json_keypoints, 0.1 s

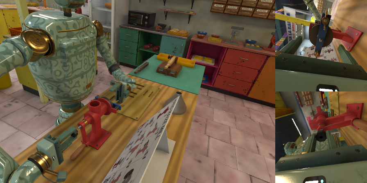R 324 -385 152, 12 99 0, 0 0 -100, 31. L 356 -110 149, -13 -99 1, 0 -1 -100, 110. Base. Camera 645 -735 622, -21 83 -51, 95 30 10
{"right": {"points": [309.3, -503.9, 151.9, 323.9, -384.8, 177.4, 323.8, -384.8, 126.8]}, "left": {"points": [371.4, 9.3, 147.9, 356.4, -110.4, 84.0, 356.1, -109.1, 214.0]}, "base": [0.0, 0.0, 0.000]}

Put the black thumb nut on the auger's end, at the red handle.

{"right": {"points": [309.3, -504.0, 151.9, 323.9, -385.0, 162.1, 323.8, -384.9, 142.1]}, "left": {"points": [368.0, -13.9, 148.3, 353.1, -133.4, 84.2, 352.8, -132.4, 214.1]}}
